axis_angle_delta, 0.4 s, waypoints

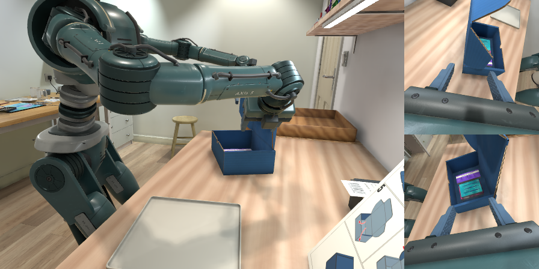R 501 -180 166, -3 76 -65, 100 2 -1, 68. L 534 178 177, -1 -77 -64, -100 0 2, 68. Base. Camera 333 -884 345, 3 96 -28, 100 -2 2

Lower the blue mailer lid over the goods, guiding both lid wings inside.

right position: 3.8 0.4 1.2; rotation: -0.49 -0.06 0.87 0.4
left position: 0.0 -0.1 0.0; rotation: -0.02 -0.01 1.00 0.5
base: 0.0 0.0 0.0
